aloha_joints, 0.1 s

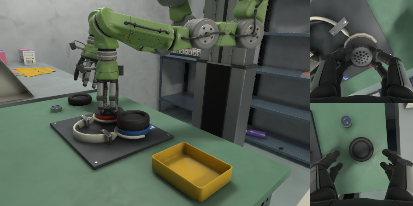R joints 7 -32 79 69 139 120 -131, 508 -248 939, 32 -4 -95, -11 -99 0, 102, tips 18 -59 147, 18 59 147, -18 59 146, -18 -59 146. L joints -23 7 70 24 137 125 -148, 539 -3 906, 0 -1 -100, -61 -79 1, 36, tips 19 26 147, 18 -26 146, -18 -27 146, -18 27 146. Torso joints 723. Base. Camera 886 617 1152, -63 -71 -32, -76 65 3
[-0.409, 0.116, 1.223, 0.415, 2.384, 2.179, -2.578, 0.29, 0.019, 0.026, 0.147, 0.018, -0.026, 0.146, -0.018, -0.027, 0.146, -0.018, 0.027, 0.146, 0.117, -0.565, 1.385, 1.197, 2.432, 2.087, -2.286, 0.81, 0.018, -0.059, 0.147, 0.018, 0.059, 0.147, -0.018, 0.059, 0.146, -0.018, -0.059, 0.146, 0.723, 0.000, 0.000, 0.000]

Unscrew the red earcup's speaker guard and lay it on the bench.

[-0.409, 0.124, 1.168, 0.495, 2.350, 2.231, -2.114, 0.16, 0.019, 0.005, 0.138, 0.018, 0.003, 0.135, -0.018, 0.003, 0.135, -0.018, -0.003, 0.135, 0.116, -0.566, 1.390, 1.195, 2.427, 2.094, -2.290, 0.81, 0.018, -0.059, 0.147, 0.018, 0.060, 0.147, -0.018, 0.060, 0.146, -0.018, -0.059, 0.146, 0.721, 0.000, 0.000, 0.000]
